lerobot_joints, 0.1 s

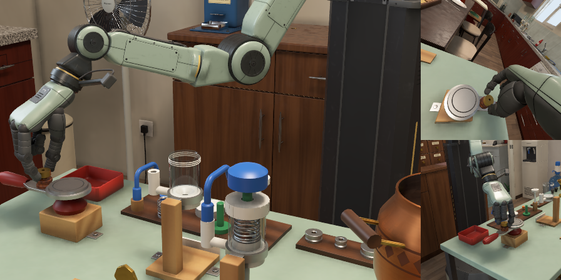R joints 20 28 79 9 -71 -14, 733 -188 118, 0 0 -100, 99 -11 0, 7, tips 5 39 149, 34 77 150, 8 53 84, -14 49 76. Torso joints 650. Camera 1268 853 563, -65 -69 -33, -73 69 0
{"j1.pos": 20.2, "j2.pos": 28.1, "j3.pos": 79.0, "j4.pos": 9.0, "j5.pos": -70.9, "j6.pos": -14.2, "grip.pos": 6, "thumb_x.pos": 4.7, "thumb_y.pos": 38.8, "thumb_z.pos": 148.8, "index_x.pos": 34.3, "index_y.pos": 77.2, "index_z.pos": 150.2, "middle_x.pos": 8.5, "middle_y.pos": 53.0, "middle_z.pos": 84.5, "ring_x.pos": -13.8, "ring_y.pos": 49.1, "ring_z.pos": 75.9, "t1.pos": 649.6}

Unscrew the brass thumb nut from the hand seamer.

{"j1.pos": 20.2, "j2.pos": 28.1, "j3.pos": 78.9, "j4.pos": 9.0, "j5.pos": -70.9, "j6.pos": -14.2, "grip.pos": 13, "thumb_x.pos": 18.9, "thumb_y.pos": 33.2, "thumb_z.pos": 148.2, "index_x.pos": 21.1, "index_y.pos": 81.7, "index_z.pos": 149.8, "middle_x.pos": 8.4, "middle_y.pos": 53.0, "middle_z.pos": 84.2, "ring_x.pos": -13.8, "ring_y.pos": 49.1, "ring_z.pos": 76.0, "t1.pos": 649.6}
